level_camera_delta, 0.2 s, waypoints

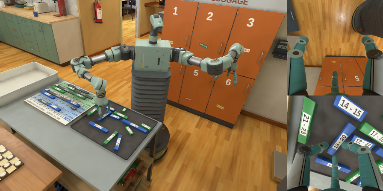R -250 848 1000, -1 100 0, 84 1 -54, 41, tips 0 -28 146, 24 14 147, -25 14 146. L 680 648 1230, 0 100 0, -100 0 -1, 142, tips 0 82 147, 71 -41 147, -71 -41 147. Base. Camera 904, 3 56 83, 100 -6 0

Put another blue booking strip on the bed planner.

R514512498500507499499t500500500i499500499m500500500 L500500500 B500500500
